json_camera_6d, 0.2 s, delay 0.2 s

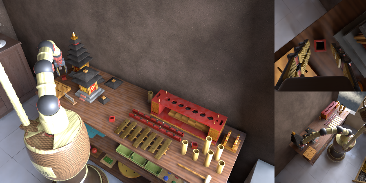R -714 -183 2213, -9 52 85, 93 -26 26, 56. Base. Camera 1422, -2 -74 -67
{"arm": {"position": [-0.714, -0.183, 2.213], "rotation": [-0.351, -0.812, 0.466, 0.932, -0.255, 0.256], "gripper": 0.056}, "base": [0.000, 0.000, 0.000]}

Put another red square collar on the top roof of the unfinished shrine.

{"arm": {"position": [-0.714, -0.170, 2.226], "rotation": [-0.358, -0.810, 0.465, 0.929, -0.261, 0.262], "gripper": 0.056}, "base": [0.000, 0.000, 0.000]}
